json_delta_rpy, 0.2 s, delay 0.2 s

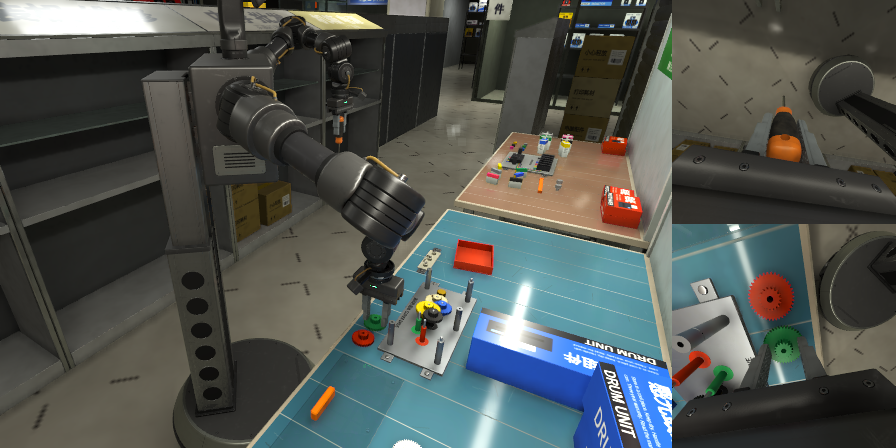R 338 -374 19, 0 0 -100, -75 67 0, 38. L 400 380 290, 0 0 -100, -69 -72 0, 33. Base. Camera 83 -1112 661, 18 87 -45, 98 -20 2

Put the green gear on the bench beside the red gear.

{"right": {"position": {"x": 0.1, "y": 0.1, "z": 3.9}}, "left": {"grip": 0.01}}
